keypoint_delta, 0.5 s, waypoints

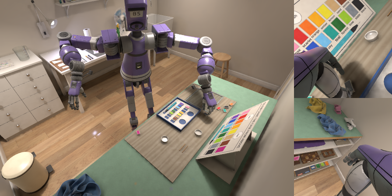R -441 667 752, 0 100 0, -15 0 -99, 96, tips 15 -12 123, 21 106 124, 4 106 125, -13 107 122. L 391 801 778, 0 100 0, -38 0 92, 22, tips 15 -21 124, 15 -73 125, 6 -43 74, -10 -40 66. Base. Camera 854, -2 65 76, 100 3 0

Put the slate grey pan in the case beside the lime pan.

R500500500t500500500i500500500r500500500 L504529505501500495498500503t500500500i500501500m500500500r500500499 B500500500
